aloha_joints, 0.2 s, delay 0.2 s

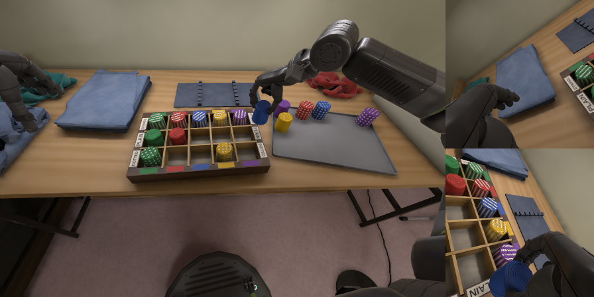R joints 104 60 -82 106 88 -65 12, 534 -228 144, 0 -1 -100, 82 57 0, 35, tips 15 22 124, 24 71 126, 7 72 125, -10 41 64, -22 39 58. L joints 100 61 -57 113 75 -96 46, 497 284 237, 0 0 -100, -100 0 0, 96, tips 15 12 123, 21 -106 124, 4 -106 125, -13 -107 122, -28 -104 102. Torso joints 183. Base. Head -11 43. Camera 155 -16 467, 59 -14 -79, -19 -98 3
[1.743, 1.068, -0.996, 1.970, 1.302, -1.682, 0.802, 1.00, 0.015, 0.012, 0.123, 0.021, -0.106, 0.124, 0.004, -0.106, 0.125, -0.013, -0.107, 0.122, -0.028, -0.104, 0.102, 1.810, 1.054, -1.423, 1.846, 1.533, -1.136, 0.210, 0.36, 0.015, 0.022, 0.124, 0.024, 0.071, 0.126, 0.007, 0.072, 0.125, -0.010, 0.041, 0.064, -0.022, 0.039, 0.058, 0.183, 0.000, 0.000, 0.000, -0.197, 0.753]

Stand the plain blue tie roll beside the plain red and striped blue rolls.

[1.743, 1.068, -0.996, 1.971, 1.302, -1.682, 0.802, 1.00, 0.015, 0.012, 0.123, 0.021, -0.106, 0.124, 0.004, -0.106, 0.125, -0.013, -0.107, 0.122, -0.028, -0.104, 0.102, 1.830, 0.811, -1.452, 1.861, 1.421, -1.137, 0.438, 0.34, 0.015, 0.024, 0.124, 0.024, 0.070, 0.125, 0.007, 0.072, 0.124, -0.010, 0.041, 0.064, -0.021, 0.039, 0.059, 0.183, 0.000, 0.000, 0.000, -0.197, 0.753]
